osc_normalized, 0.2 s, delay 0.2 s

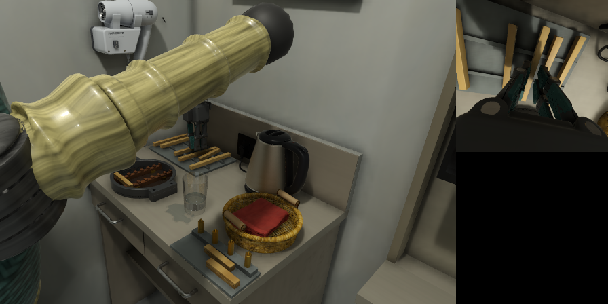R 823 39 61, -3 -9 -100, -30 -95 9, 16. Base. Camera -60 -589 528, 79 45 -42, 51 -86 5

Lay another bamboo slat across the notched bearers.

[-0.005, -0.001, 0.004, 0.000, 0.000, 0.000, 0.71, 0.000, 0.000, 0.000]
